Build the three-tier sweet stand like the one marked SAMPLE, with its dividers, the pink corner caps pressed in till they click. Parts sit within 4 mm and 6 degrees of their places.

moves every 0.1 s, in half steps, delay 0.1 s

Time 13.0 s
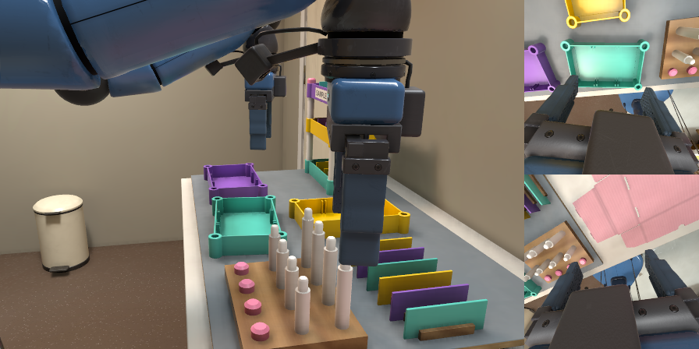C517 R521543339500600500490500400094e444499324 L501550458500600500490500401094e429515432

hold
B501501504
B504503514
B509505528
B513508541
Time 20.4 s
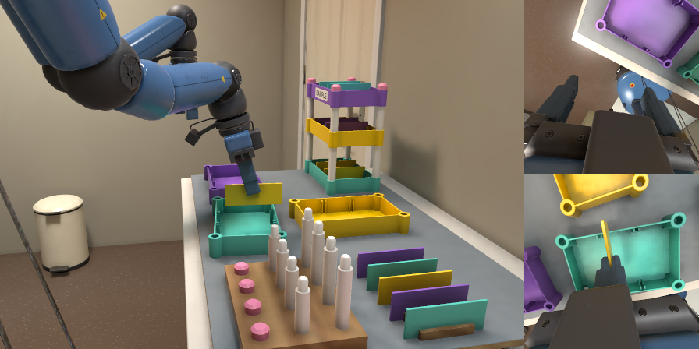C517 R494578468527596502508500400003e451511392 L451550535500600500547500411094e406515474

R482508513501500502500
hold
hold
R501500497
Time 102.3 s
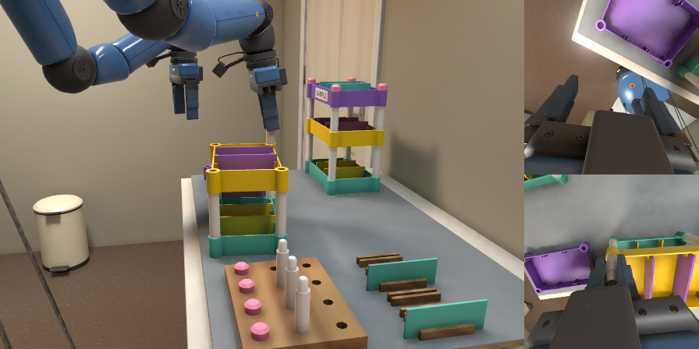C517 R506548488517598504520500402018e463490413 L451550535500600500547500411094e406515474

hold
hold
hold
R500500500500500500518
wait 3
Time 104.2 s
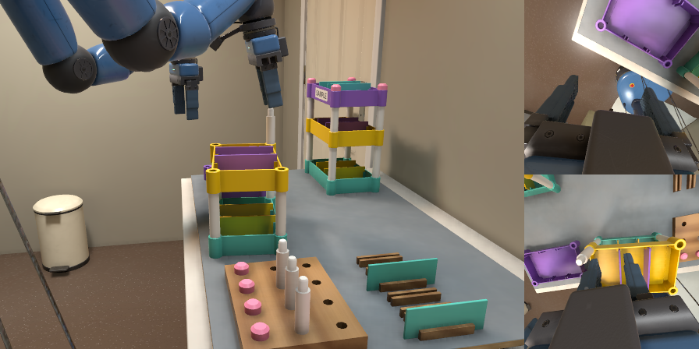C517 R507536465522597505520501402036e460504399 L451550535500600500547500411094e406515474

R505538393501500490500
R504540396501500490500
R505540397501500490500
R506542399501502490500
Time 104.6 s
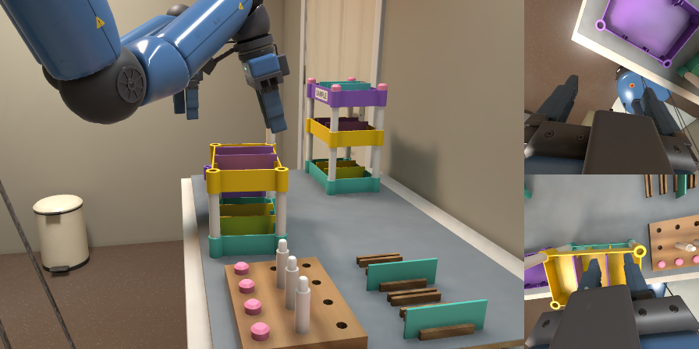C517 R508543445529596507520501402036e452517378 L451550535500600500547500411094e406515474

R504546400501502490500
R504548400501500490500
R505548402501500490500
R504550403501500490500
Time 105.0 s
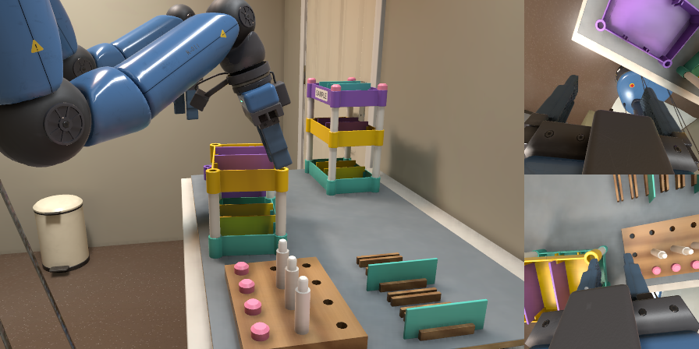C517 R509554423535593508520501402036e442522358 L451550535500600500547500411094e406515474

R503552406499500491500
R503556410500500493500
R503554426501500495500
R501548451
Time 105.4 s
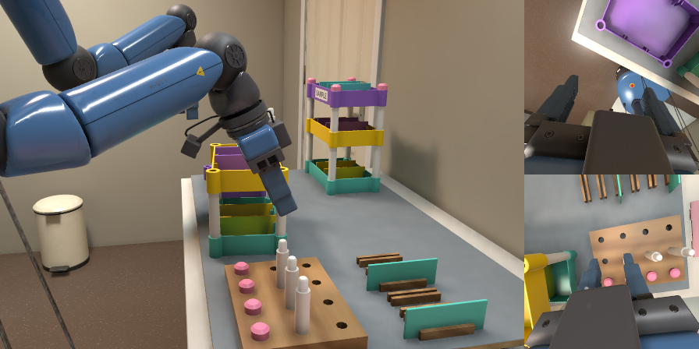C517 R510567403541591509520501402036e429523344 L451549535500600500547500411094e406515474

R499532475499502498500
R499514491
hold
hold
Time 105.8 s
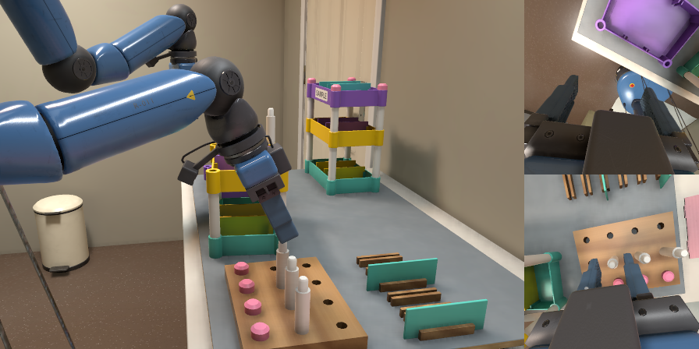C517 R510570401541591508519500402036e427523342 L451550535500600500547500411094e406515474

hold
R500516500
R502536499
R502552499
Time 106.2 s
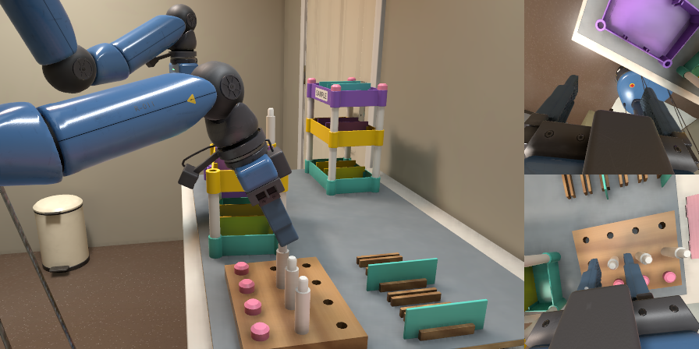C517 R510574401541591508519500402036e427523342 L451550535500600500547500411094e406515474

R501556502502498499500
R501546502
R500528500
R500512500
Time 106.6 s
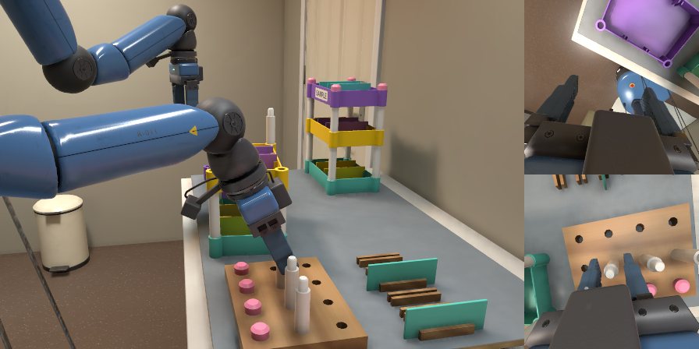C517 R511584401541591509520501402036e427523343 L451550535500600500547500411094e406515474

hold
hold
R500498500500500500464
hold
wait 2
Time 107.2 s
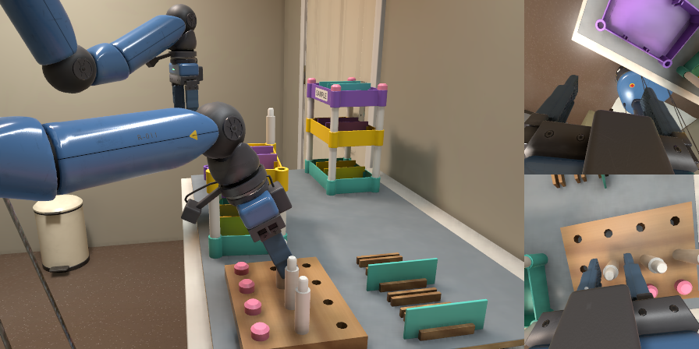C517 R511584401541591509520501402023e427523343 L451550535500600500547500411094e406515474

hold
hold
R500498500
R500482500
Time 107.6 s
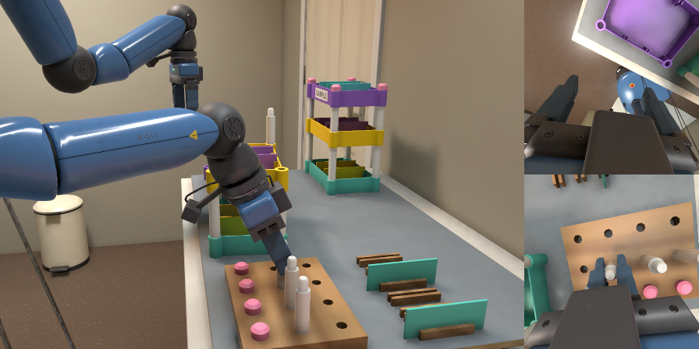C517 R511584401541591509520500402018e427523343 L451550535500600500547500411094e406515474

R498462501
R499442505
R499426514
R501418537
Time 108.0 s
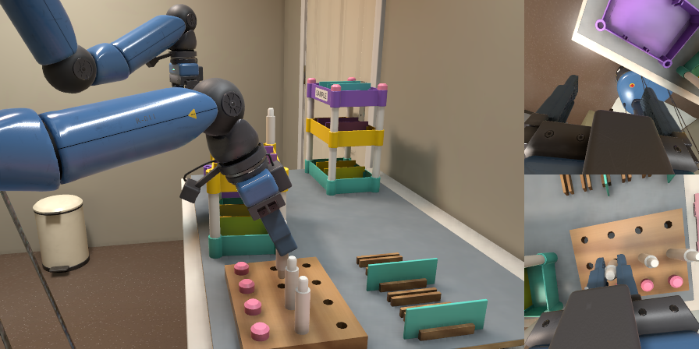C517 R510570403542591509520501402018e428523343 L451550535500600500547500411094e406515474

R503418556
R503422568498500501500
R502426575
R502430580
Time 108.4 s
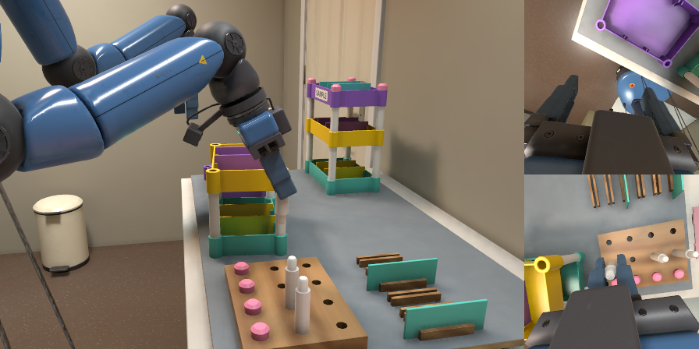C517 R511555417541591508520500402018e437523353 L451550535500600500547500411094e406515474

R502432580
R501440578
R500452572
R501476553
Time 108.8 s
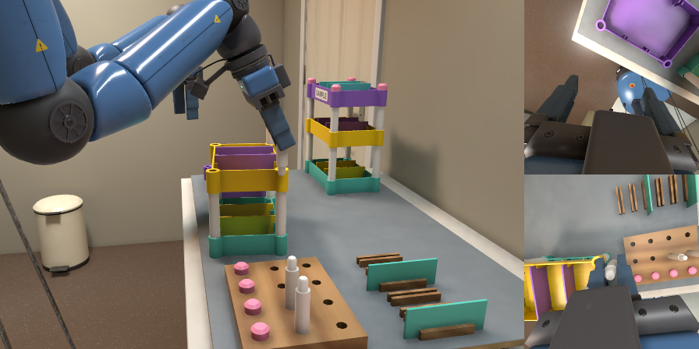C517 R511542434541591508520500402018e447520368 L451550535500600500547500411094e406515474

R500500532
R501506513
hold
hold
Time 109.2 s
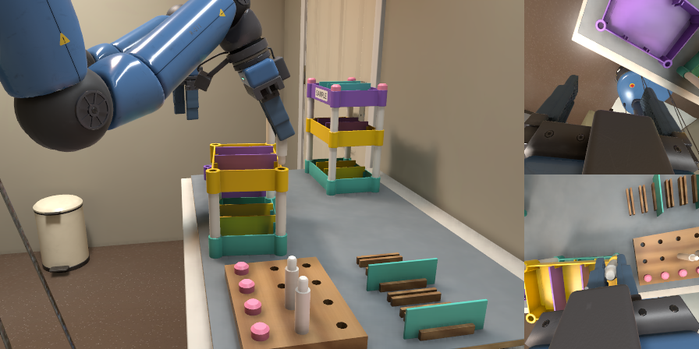C517 R511542438541591508520500402018e448520371 L451550535500600500547500411094e406515474

hold
R499504498
R499510498
R500516500
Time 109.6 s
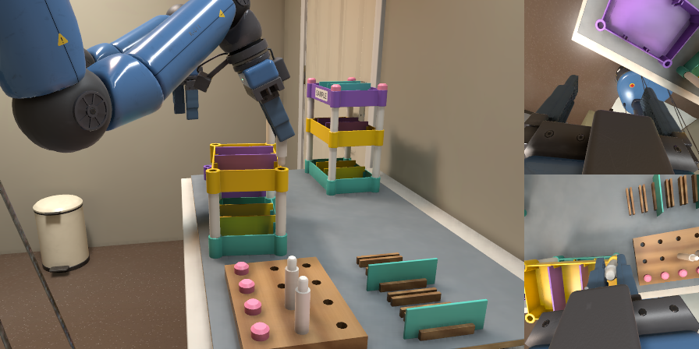C517 R511543438541591509520500402018e448520370 L451550535500600500547500411094e406515474

R500518500
R499518498
R499518498
R500514500
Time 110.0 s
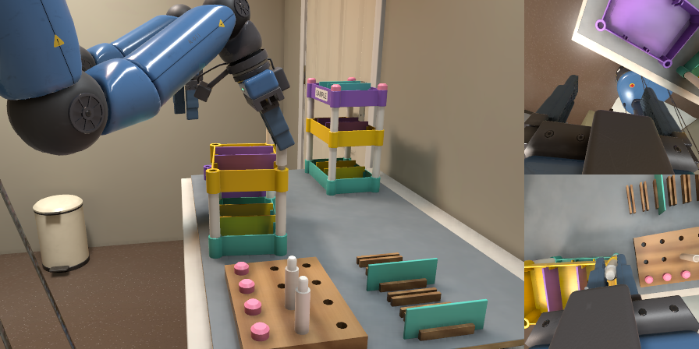C517 R511547438541591509520500402018e447520369 L451550535500600500547500411094e406515474

R500508500
R500504500
hold
hold
R500502500500500500518
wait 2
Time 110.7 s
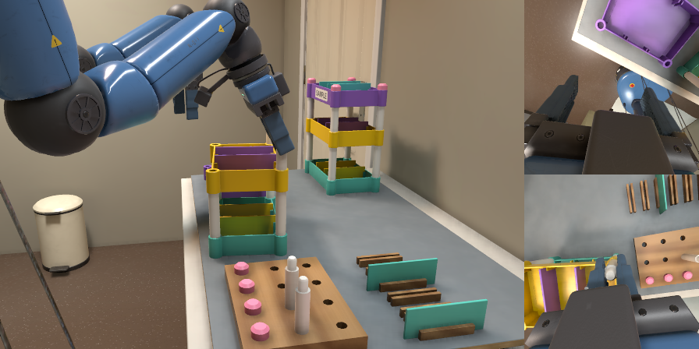C517 R511548438542591509520500402018e447520369 L451550535500600500547500411094e406515474

hold
hold
hold
R499488498
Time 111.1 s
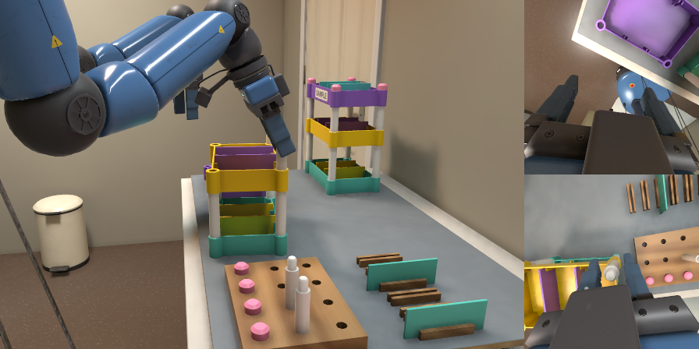C517 R511548438541591509520500402036e447520369 L451550535500600500547500411094e406515474

R499468498
R500446500
R500430500
R500438493
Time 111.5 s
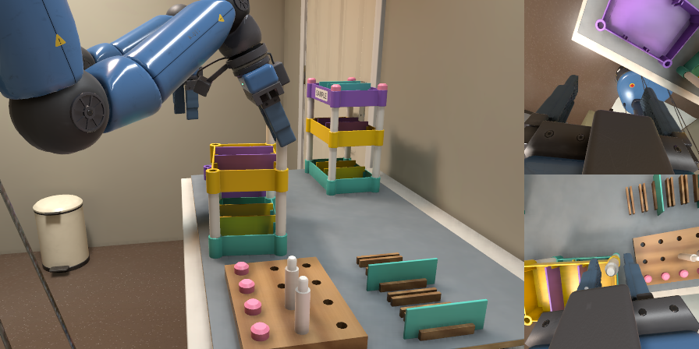C517 R511540438542591509520500402036e449519372 L451550535500600500547500411094e406515474

R500462477499500503500
R502494452499500505500
R503522429498502508500
R502542416497502511500
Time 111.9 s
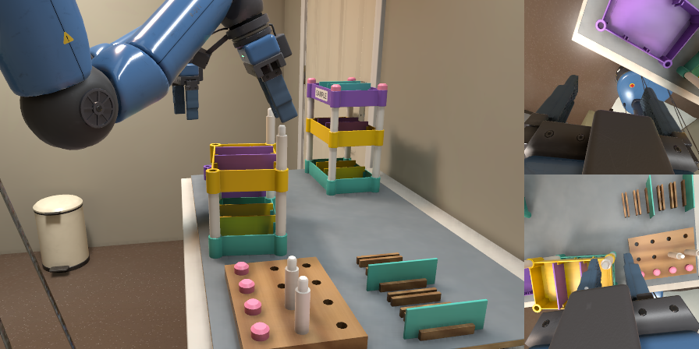C517 R512535428538592508520500402036e448520367 L451550535500600500547500411094e406515474

R501554414498500513500
R500560417496500514500
R501562418496500514500
R500564421496500514500
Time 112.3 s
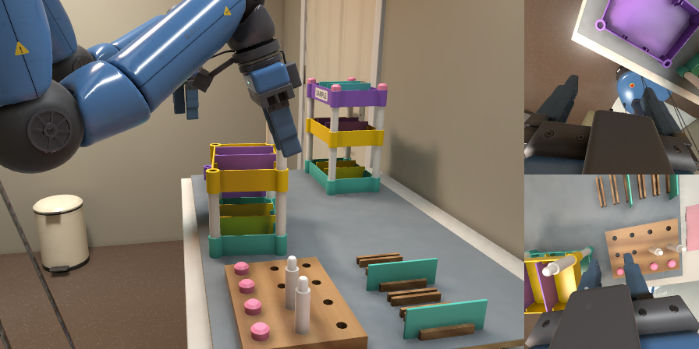C517 R512548409528596506519500402036e442523356 L451549535500600500547500411094e406515474

R499566422496500514500
R500566424497500511500
R502568427499500510500
R501560439498500508500
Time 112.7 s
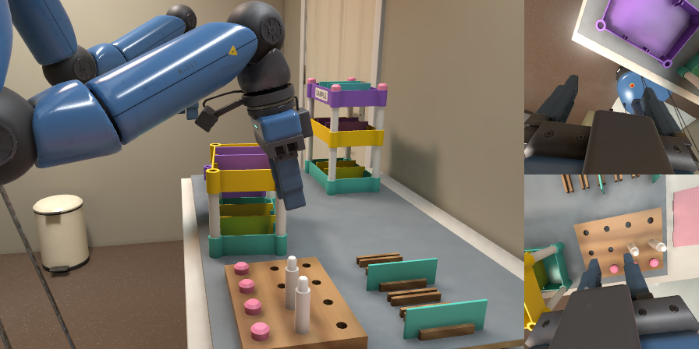C517 R512563393519598504520501402036e435523349 L451550535500600500547500411094e406515474

R500546461
R500528479498500501500
R500512493
hold
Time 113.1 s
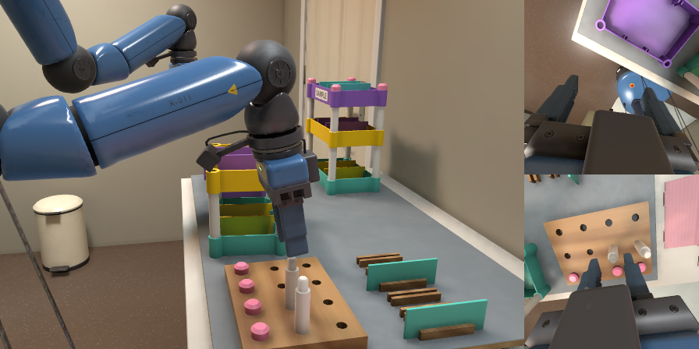C517 R512570387517599504520500402036e432523348 L451550535500600500547500411094e406515474

hold
hold
R499516498
R500536500
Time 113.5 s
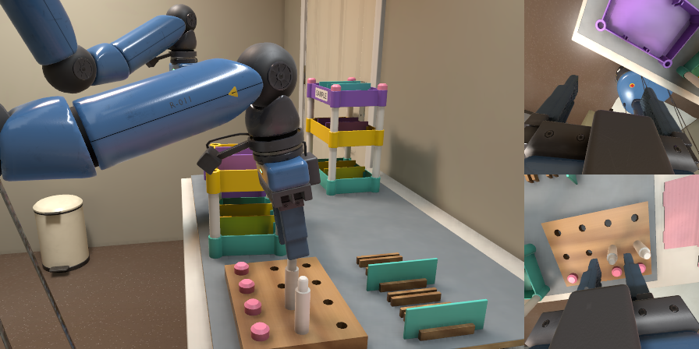C517 R512571387517598503520500402036e432523348 L451550535500600500547500411094e406515474

R500552500
R500558500
R500548500
R500528500
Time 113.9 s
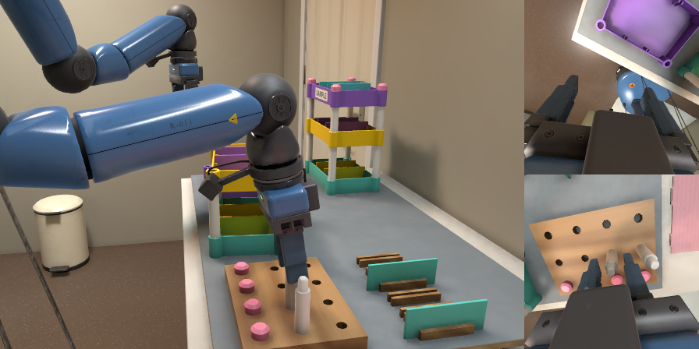C517 R512583387517599503520500402036e432523348 L451550535500600500547500411094e406515474

R500512500
hold
hold
R500498500500502500464
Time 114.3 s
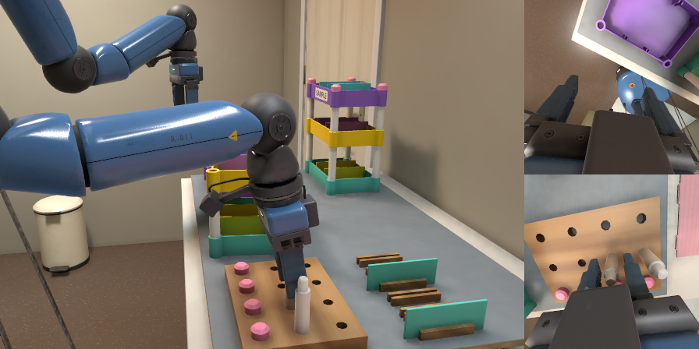C517 R512585387517598503520500402036e432523348 L451550535500600500547500411094e406515474

hold
hold
hold
hold
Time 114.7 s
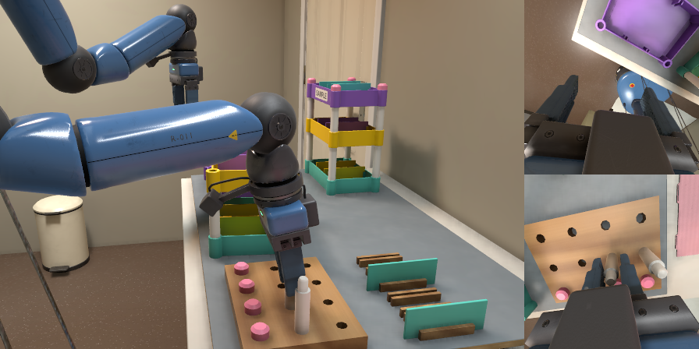C517 R512584387517598503519500402018e432523348 L451550535500600500547500411094e406515474

hold
R498498501
R500482500
R499464498
R494450501
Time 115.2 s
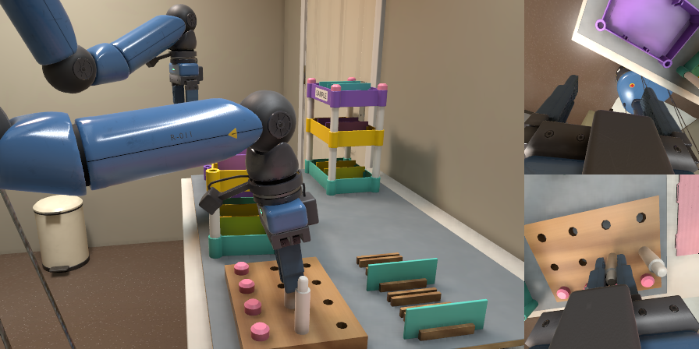C517 R512582387517598503519500402018e432523348 L451550535500600500547500411094e406515474

R483444507
R460446523
R435452540
R424460552
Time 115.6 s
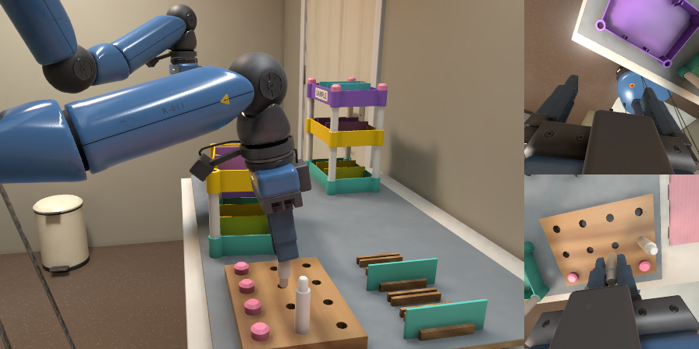C517 R506570391517598503519500402018e429523345 L451550535500600500547500411094e406515474

R423466559
R427468566
R428470572501498502500
R434470578
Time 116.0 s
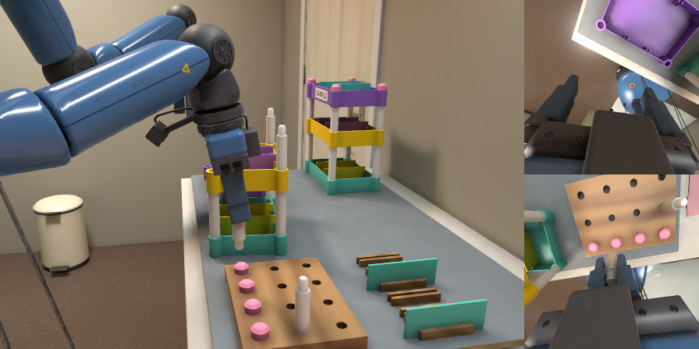C517 R490562404518598503519500402018e430523343 L451549535500600500547500411094e406515474

R441470581
R446470587
R453470590
R460470595
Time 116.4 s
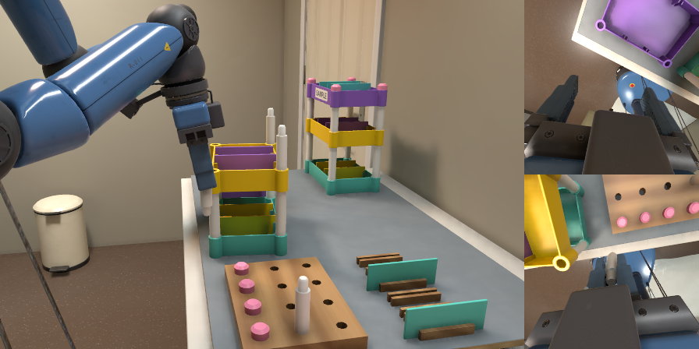C517 R477556422518598503519500402018e436523353 L451550535500600500547500411094e406515474

R466470596
R474470598
R481472599
R489472601
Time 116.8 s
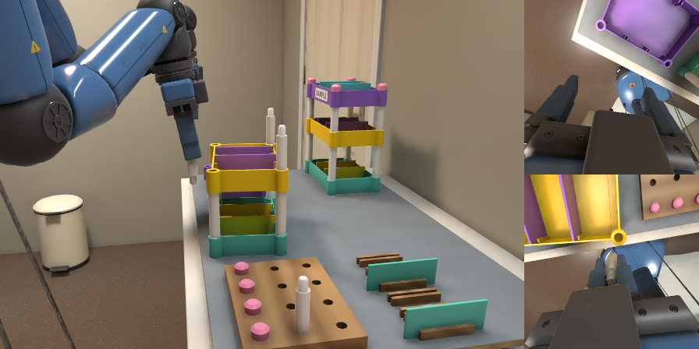C517 R470549443517598503519500402018e441520372 L451550535500600500547500411094e406515474

R497472601
R506474601
R514478599
R521482596
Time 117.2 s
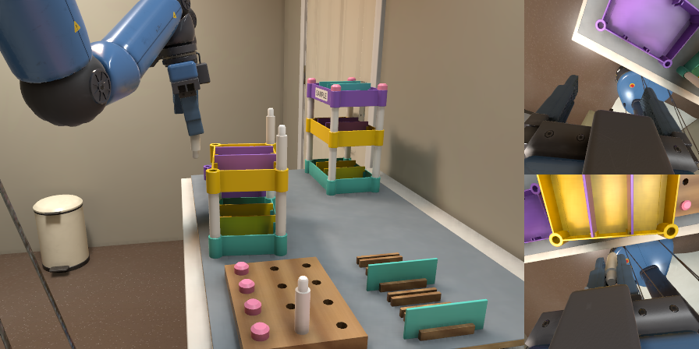C517 R470544466517598503519500402018e444511393 L451550535500600500547500411094e406515474

R526486592
R525494571
R520500546
R512502521
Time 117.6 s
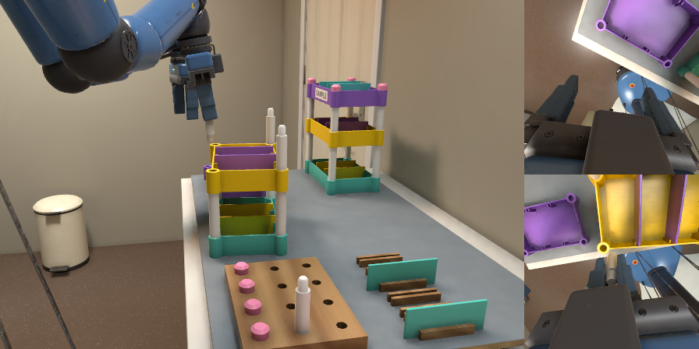C517 R476542484517599503520500402018e448502406 L451550535500600500547500411094e406515474

hold
hold
hold
R501504502
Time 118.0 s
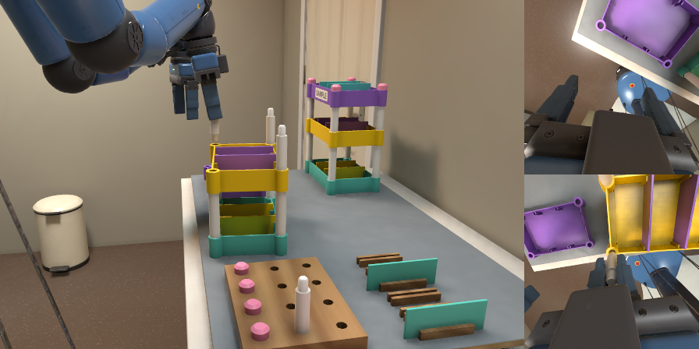C517 R476542485517598504520500402018e448501407 L451550535500600500547500411094e406515474

R502510503
R501514502
R499518498
R499520498
